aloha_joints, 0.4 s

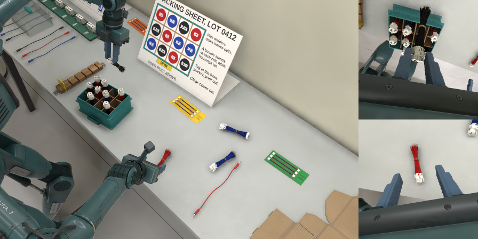R joints 80 56 -107 107 -114 23 13, 509 -154 104, 47 52 -71, 75 -66 1, 60. L joints 93 52 -90 95 106 -93 -95, 450 235 229, -19 -17 -97, 65 -76 0, 24. Torso joints 414. Base. Camera 432 -788 1132, 16 60 -78, 97 -25 0
[1.619, 0.903, -1.571, 1.658, 1.858, -1.631, -1.662, 0.22, 1.399, 0.977, -1.872, 1.862, -1.988, 0.410, 0.225, 0.54, 0.414, 0.000, 0.000, 0.000]

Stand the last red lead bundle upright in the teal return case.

[1.586, 0.887, -1.557, 1.602, 1.929, -1.639, -1.689, 0.13, 1.321, 0.937, -1.846, 1.816, -2.075, 0.379, 0.281, 0.34, 0.414, 0.000, 0.000, 0.000]
